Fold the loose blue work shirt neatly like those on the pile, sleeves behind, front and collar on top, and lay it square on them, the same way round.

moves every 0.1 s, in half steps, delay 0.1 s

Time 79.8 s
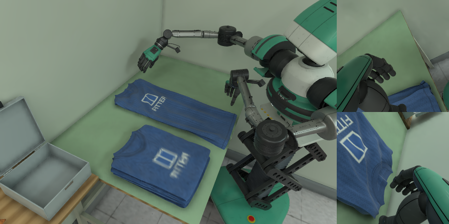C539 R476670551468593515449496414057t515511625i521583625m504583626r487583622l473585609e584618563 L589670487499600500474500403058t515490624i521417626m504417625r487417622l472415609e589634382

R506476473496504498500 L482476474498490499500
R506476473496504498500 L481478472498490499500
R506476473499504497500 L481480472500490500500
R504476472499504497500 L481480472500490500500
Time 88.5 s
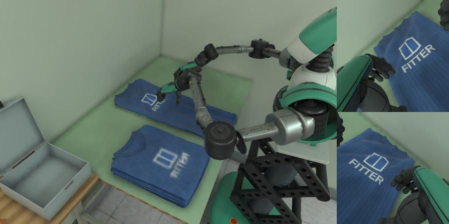C539 R527670513496599490405499532064t515507625i521587625m504586625r487587622l472589609e628628550 L509669474504599509584501446064t515493624i521413626m504414625r487413622l472411609e544629372

R497546501 L497548501
R497546501 L497546501
R499546502 L497546501
R499546502500498500500 L496544500
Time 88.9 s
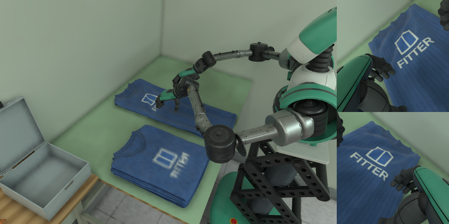C539 R527680513496599490405499532064t515507625i521587625m504586625r487587622l472589609e628632549 L508680474504599509584501446064t515493624i521413626m504414625r487413622l472411609e545634372

R497546501 L497546501
R497544501e498512495 L496544500e503512504
R497542501e497510496 L497544501e503510504
R497532501 L497532501
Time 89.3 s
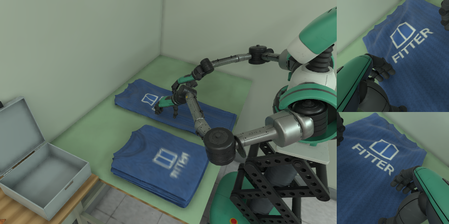C539 R526689514496599490405499531064t515507625i521587625m504586625r487587622l472589609e629636548 L507689474504599509584501446064t515493624i521413626m504414625r487413622l472411609e546637373

R500522500 L500522500
R502510501 L500510500
hold
R500500500
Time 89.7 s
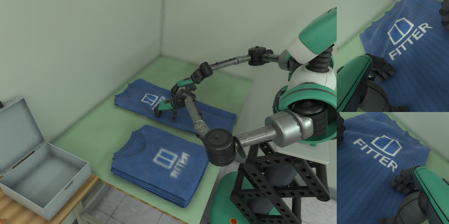C539 R526694513496599490405499531064t515507625i521587625m504586625r487587622l472589609e628637548 L506694474504599509584501446064t515493624i521413626m504414625r487413622l472411609e546639373

hold
hold
hold
R502498501 L500498500
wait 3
R500502500 L500502500
R500504500 L500504500
